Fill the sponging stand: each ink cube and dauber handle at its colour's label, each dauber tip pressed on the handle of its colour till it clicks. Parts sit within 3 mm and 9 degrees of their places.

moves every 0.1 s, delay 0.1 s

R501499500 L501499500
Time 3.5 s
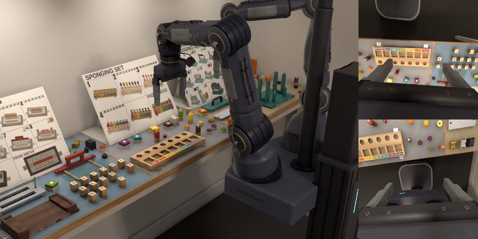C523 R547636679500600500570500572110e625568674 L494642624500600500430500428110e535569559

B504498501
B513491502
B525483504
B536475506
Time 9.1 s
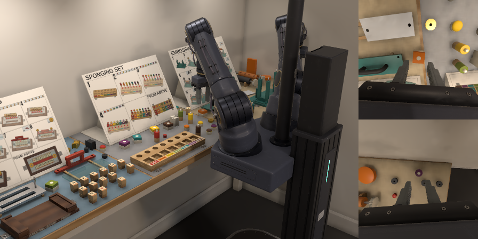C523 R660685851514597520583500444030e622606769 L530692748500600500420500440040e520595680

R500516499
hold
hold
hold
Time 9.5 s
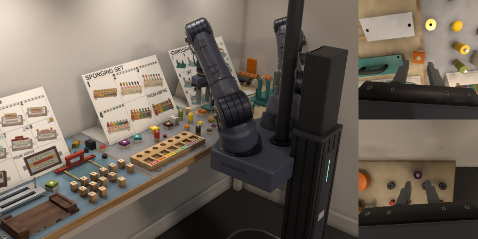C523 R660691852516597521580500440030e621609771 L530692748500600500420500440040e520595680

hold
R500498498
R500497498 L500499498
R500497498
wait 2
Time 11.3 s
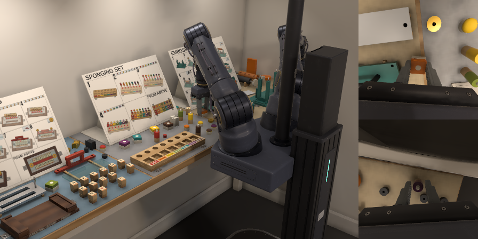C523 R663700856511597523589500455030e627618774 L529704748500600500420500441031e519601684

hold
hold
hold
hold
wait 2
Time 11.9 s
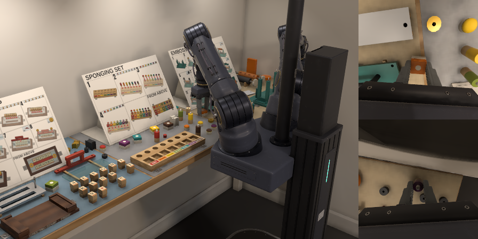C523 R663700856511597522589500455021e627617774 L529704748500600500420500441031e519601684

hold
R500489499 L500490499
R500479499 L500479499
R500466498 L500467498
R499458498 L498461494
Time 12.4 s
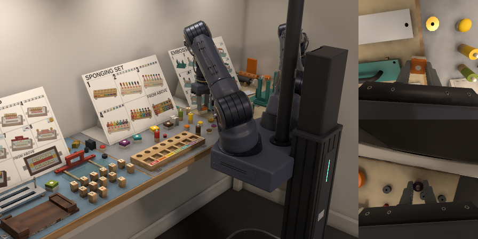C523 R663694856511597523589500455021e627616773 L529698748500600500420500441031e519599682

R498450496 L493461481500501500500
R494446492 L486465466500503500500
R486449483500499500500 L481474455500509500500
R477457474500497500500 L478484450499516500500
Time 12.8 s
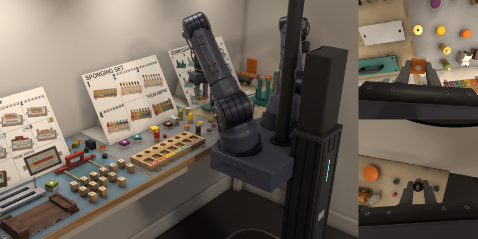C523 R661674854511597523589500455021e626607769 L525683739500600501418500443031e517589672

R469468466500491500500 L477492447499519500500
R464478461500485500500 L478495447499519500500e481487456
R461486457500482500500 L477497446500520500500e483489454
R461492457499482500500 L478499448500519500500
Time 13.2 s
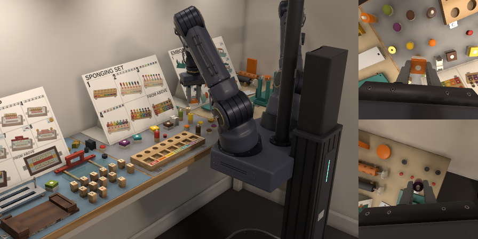C523 R648662839508597525595500470021e621588754 L516680717500600501405500468031e510580653

R461497457499481500500 L478500447499519500500
R461499457499481500500 L478500447499519500500
R460499457500481500500 L477499447500519500500
R459498456500481501500 L477499446500520500500
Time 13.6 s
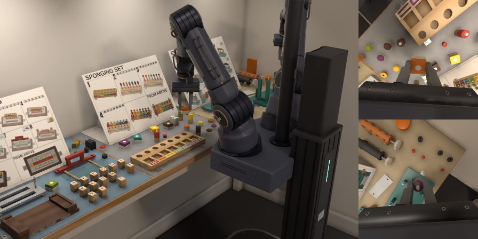C523 R632661822501597525600500496021e623575737 L507680695500600500400500495031e507576634

R459498456500481501500 L477499446500520500500
R461499456499482500500 L478500447500519500500
R459500456499481500500 L477500446499520500500
R460499456500481500500 L477499446499520500500
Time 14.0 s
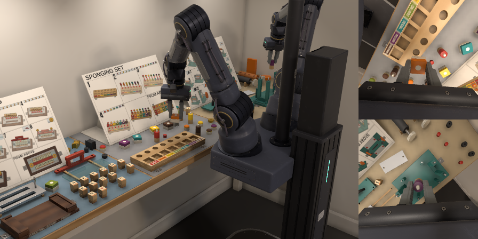C523 R615661804494597525597500524021e631570722 L497680673500600501403500523031e511573615

R461499457500482500500 L477499448500519500500
R461499457499482500500 L478500448500519501500
R461500456499481500500 L478500447500520501500
R460500455499481501500 L479499449500519500500
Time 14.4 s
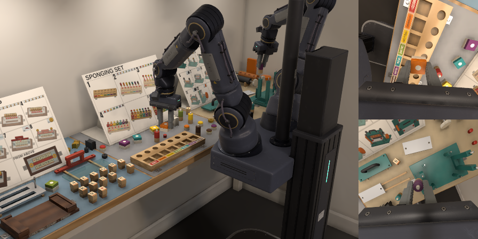C523 R598661786488597522587499549021e640569712 L488680651500600501413500549031e521571603

R461499456500481501500 L483499459499516500500
R461499457500481500500 L487499470499512501500
R461500456499481500500 L493499484
R460500456499481500500 L498499494500502500500
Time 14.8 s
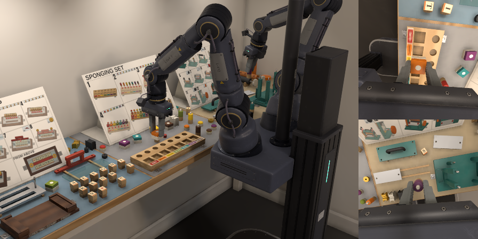C523 R581661767482597519571499571021e644570709 L481680635500600500425500566031e527569600

R460500456499482501500
R460499456499481501500
R461499456499481501500 L500500500
R461500455500481500500
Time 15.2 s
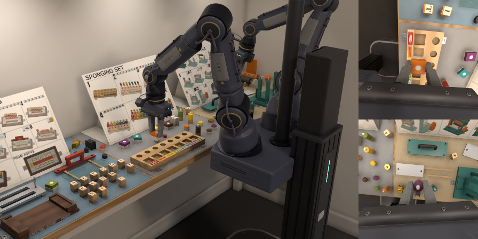C523 R565660749478597512549500587021e643570712 L481680635500600500425500566031e528569599

R461500456500482500500
R461500457499481500500
R461499456499481501500
R461499456499481501500
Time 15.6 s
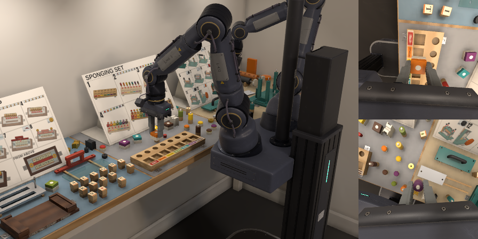C523 R548661731476597506523500597021e634569718 L481680635500600500425500566031e528569599

R461499456500481501500
R461500456500481501500e459498503
R461500456499481501500
R462500456499481500500
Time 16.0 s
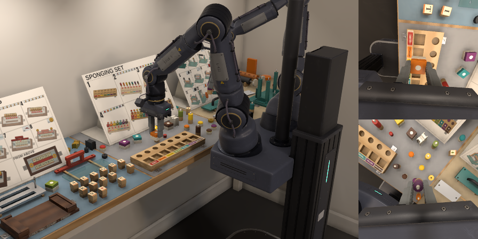C523 R532661712475597499496500600021e618568721 L481680635500600500425500566031e528569599

R463501457500482500500
R463503457500482501500
R463508457500481501500
R464515459499482501500
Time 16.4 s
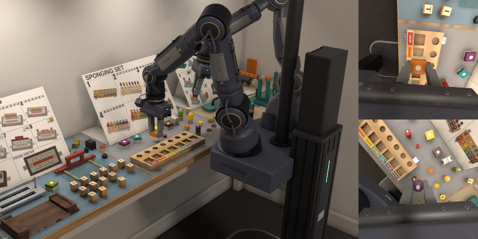C523 R516662694476597492469500595021e599569720 L481680635500600500425500566031e528569599

R468525463499486501500
R473534468500491501500
R480543476500495501500
R486548484
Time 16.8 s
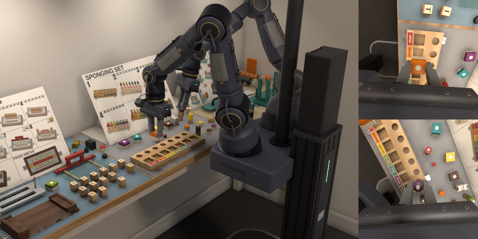C523 R503674678478597488452500588021e578575716 L481680635500600500425500566031e528569599

R493543493
R498532498
R501517500
R501506501
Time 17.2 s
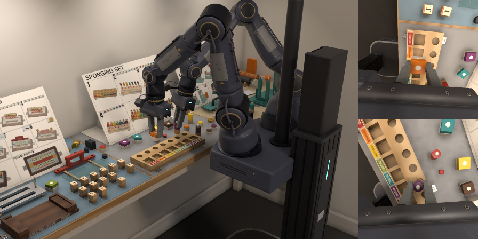C523 R500690675478597487452500588021e566582712 L481680635501600500425500566031e528569599

hold
hold
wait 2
R502499501 L502499501
R502500502
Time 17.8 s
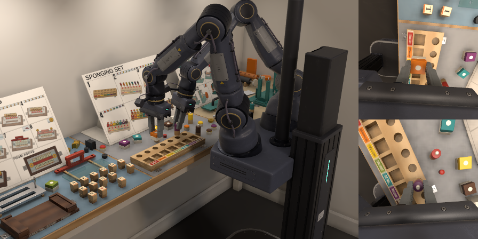C523 R500690675477597488452500588021e565583712 L481680635501600500425500566031e528569599

R502500501 L502499501
hold
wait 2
R502502500
R502506500
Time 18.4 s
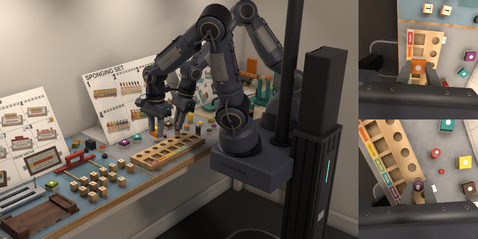C523 R500691676477597488452500588021e565583712 L481680635501600500425500566031e528569599

R502509500
R502510500
R502510500
R501509501
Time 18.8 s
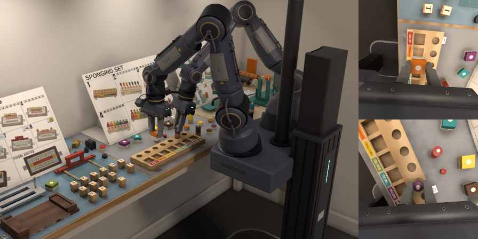C523 R500694676477597488452500588021e563584711 L481680635501600500425500566031e528569599

R501505500
hold
hold
hold
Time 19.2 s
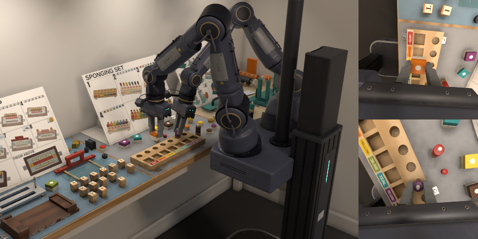C523 R500697676477597488452500588021e562585711 L481680635501600500425500566031e528569599

R501500500500500500510
R501500500500500500509
hold
hold
R501497501 L502501500
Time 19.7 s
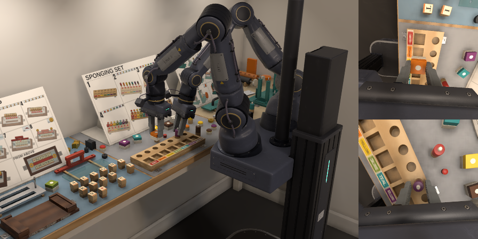C523 R500697676478597488452500588031e562585711 L481680635501600500425500566031e528569599

R501490501 L502507500500500501500
R502483501 L502516500
R507478505500499499500 L501525500499500501500
R515478512501497498500 L501529501
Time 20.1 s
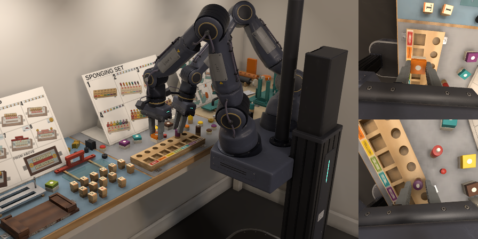C523 R500693676477597488452500588031e564583711 L481683635500600500425500566031e525570600

R527484522502493497500 L501527501
R538493530503490495500 L502521500
R543498534504488494500 L501515500
R542500534505487494500 L501512500
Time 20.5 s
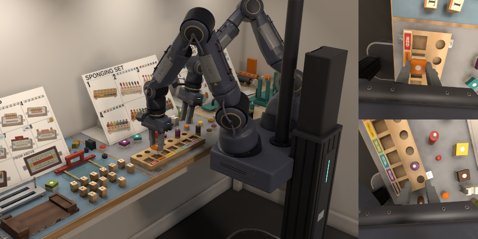C523 R510687684483598488444500583030e573579719 L481695635500600499425500566031e515573603

R543501535505487494500 L501512500
R543501535505487494504 L502512500
R542501536506487494500 L501508500
R539502533506488494500
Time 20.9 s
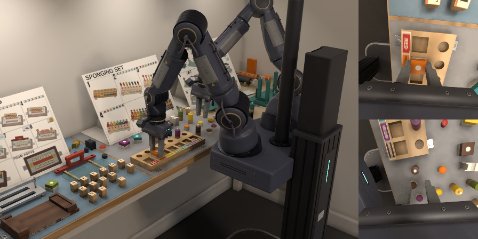C523 R528687699493599493430500571030e585576727 L481700635500600499425500566031e509575605

R529508524505491495500
R516512513504493497500
R507510505
hold
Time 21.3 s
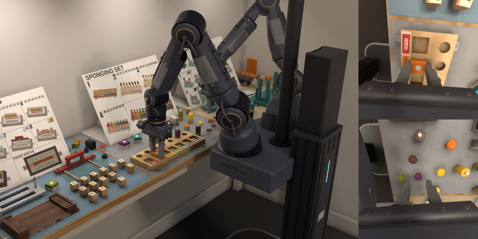C523 R539691709500600499420500561034e590575730 L481701635499600499425500566031e509576605

hold
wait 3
L501500500500500500510
L501500500500500500508
hold
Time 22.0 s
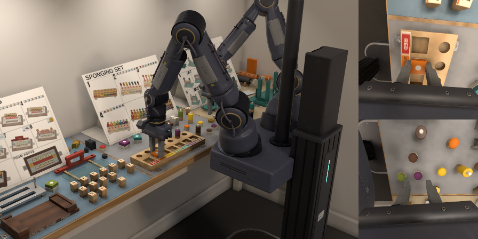C523 R540692710500600500420500560034e589576730 L481701635500600500425500566031e509576605

hold
hold
hold
R501505500 L501494500
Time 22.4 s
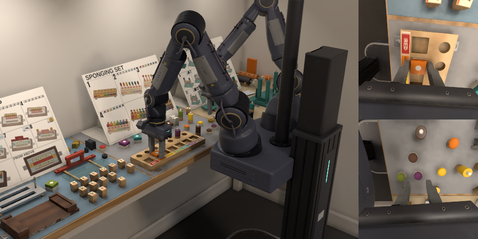C523 R540692710500600500420500560034e589576730 L481701635500600500425500566039e509576605

R501516500500499500500 L501486502
R501524500 L501479508
R501527500 L500475517
R501524500 L500476529
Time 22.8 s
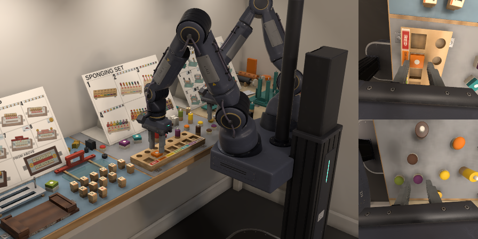C523 R540699710501600500419500559034e584578730 L481695638499600500425500566039e513574604

R501520500 L499480541
R501513500500500501467 L499487548
L499493551
R501500500500500500500 L500498553501500500500
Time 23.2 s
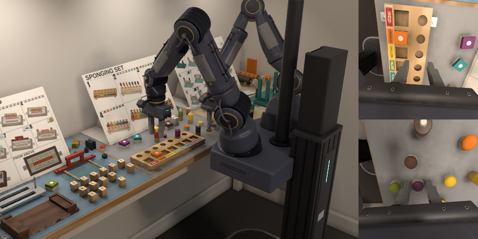C523 R540706710500600500419500559034e577581730 L480688655500600499425500566039e512574607

L500502551
L500506545501500500491
L500510532
L500509517
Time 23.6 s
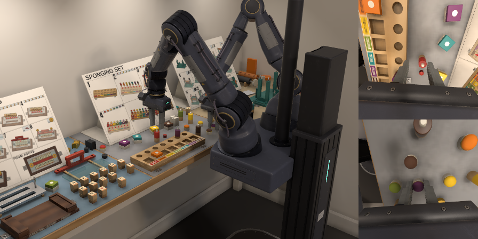C523 R540706710500600500419500559024e576581730 L480690675500600500425500566039e502578619

L500505506
hold
hold
L501499500
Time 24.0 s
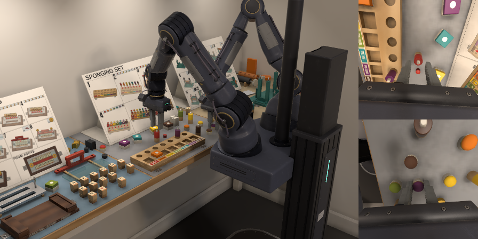C523 R540706710500600500419500559024e577581730 L479692678500600500425500566030e499580623

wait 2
L501509500
L501518500
L501521499
L501517499
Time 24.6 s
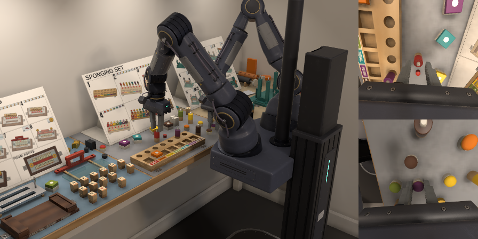C523 R540706710500600500419500559024e577581730 L479695678500600500425500566030e497581625

L501510499500500500500
L501503500
hold
L501499500500500500470
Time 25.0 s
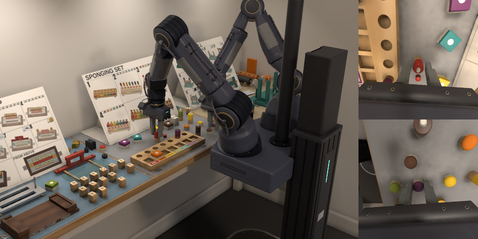C523 R540706710500600500419500559024e577581730 L479700678500600500425500566030e495583628

hold
hold
hold
hold
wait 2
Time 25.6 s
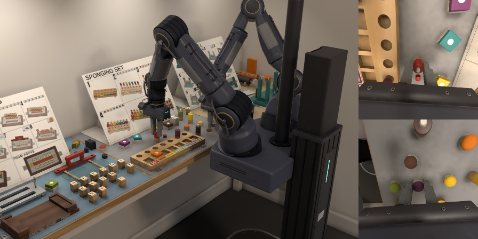C523 R540706710500600500419500559024e577581730 L479700678500600500425500566020e495584628

hold
R501491500 L501490500
R501481499 L501480500
R499470497 L500470498
R494465494 L499464493
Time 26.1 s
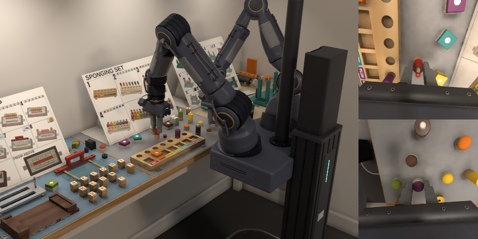C523 R540701709500600500419500559024e580580730 L479695678500600500425500566020e497582626

R482467484 L493465479
R470475473500501500500 L488472464
R462484466500502500500 L484481454
R460491465500503500500 L483489450
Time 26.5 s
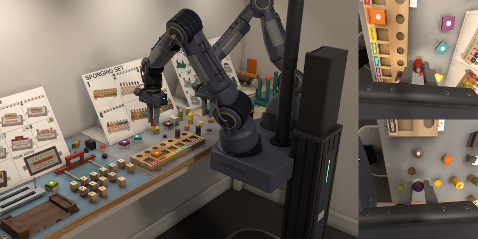C523 R530689702500600500420500560024e583577727 L476682668500600501425500566020e505576615

R458495464500503500500 L483496447
R459498464500503501500 L483502449
R460499465500503501500 L484510452
R462499466500503501500 L486518457
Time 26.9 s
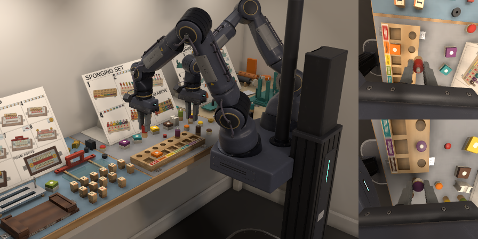C523 R513687687500600500423500563024e569581719 L468681646500600500425500566020e513573605

R468500472500503501500 L492524471
R477500480 L497523486
R489499491 L500514495
R497499497
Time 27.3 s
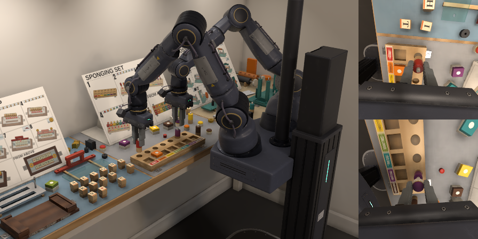C523 R501687676500600501425500566024e559587711 L465691636500600500425500566020e510575604

R501499500
hold
R502500500500501500500
R502503501500501499500 L501502501
R502506501 L501505501
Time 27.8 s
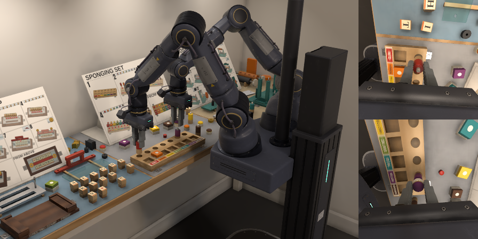C523 R500687676500600500425500566024e558588710 L465691635500600500425500566020e509576604

R501508501 L501508501
R501510500 L501509500
R501511500 L501510500
R502511500 L501509500
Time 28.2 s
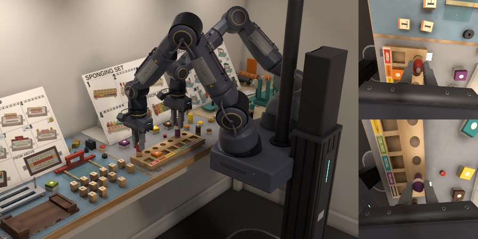C523 R500690676501600500425500567024e557589710 L464695636500600500425500566020e506577605

R502510500 L501506500
R502507500
R502503500
R502500500
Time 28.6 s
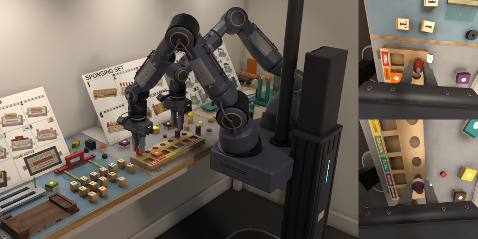C523 R500692676501600501425500566024e556590709 L465697636500600500425500566020e504578606

hold
hold
R502500500500500500510 L501499500500500500510
R502500500500500500508 L501499500500500500509
hold
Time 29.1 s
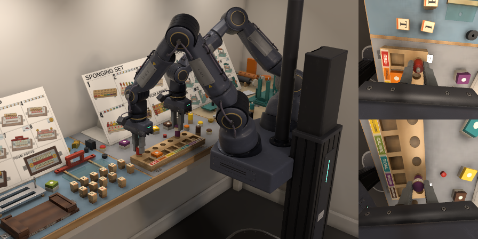C523 R500692676501600500425500566024e556590709 L464697635500600500425500566020e504578605

hold
R501498500 L502497500
R501490500 L502490500
R502482501 L502482501
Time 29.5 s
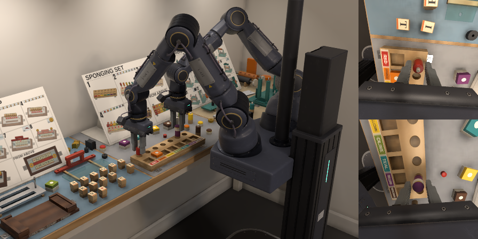C523 R500692676501600501425500566032e556590709 L464697635500600500425500566029e505578605

R511478509500501500500 L506474505
R520480518 L514471511
R530486527500501500500 L526476521
R537493533 L537483529
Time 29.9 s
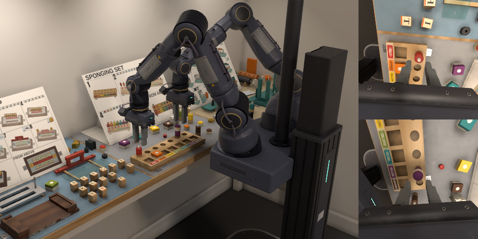C523 R504684679501600500426500567032e562585713 L467688638500600500425500566029e512574604

R541497536500501500500 L542490533
R541499536500501500500 L543494534
R541499537500501500500 L544497535
R541499537500501500500 L544498535
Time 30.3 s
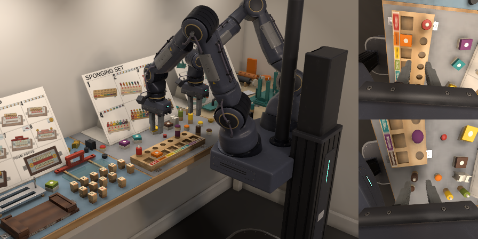C523 R520683694500600500427500568032e577578722 L483683651500600500425500566029e518572604

R541500536 L543499534
R541500537500501500500 L544500534
R541499537 L544500535
R540499536500501499500 L543499535
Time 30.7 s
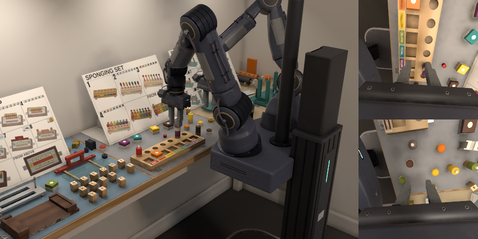C523 R537683710500600500428500569032e594573728 L501682665500600500425500566029e516571609

R540500536500501499500 L543499534
R540500536 L542500534
R541499536501501500500 L543500535e490505538
R541499536501501500500 L544500535
